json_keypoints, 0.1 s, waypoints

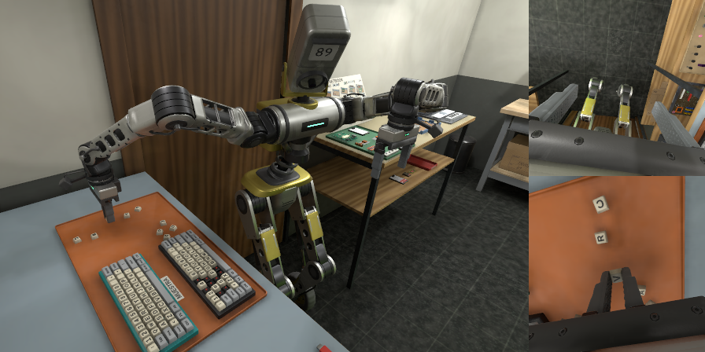R -58 -641 49, 0 -1 -100, -99 -11 0, 17. L 398 13 243, 0 0 -100, 0 -100 0, 110. Base. Camera 822 -720 619, -71 52 -47, 57 82 4
{"right": {"points": [-58.1, -639.8, 169.4, -39.4, -638.7, 49.5, -76.1, -642.7, 49.4]}, "left": {"points": [398.3, 13.6, 363.0, 398.5, -51.5, 243.1, 398.2, 78.5, 243.0]}, "base": [0.0, 0.0, 0.000]}

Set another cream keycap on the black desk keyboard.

{"right": {"points": [21.5, -597.4, 174.8, 37.5, -601.5, 54.9, 7.6, -593.5, 54.7]}, "left": {"points": [398.6, 13.5, 362.9, 398.8, -51.7, 243.0, 398.5, 78.3, 242.8]}, "base": [0.2, 0.0, 0.000]}
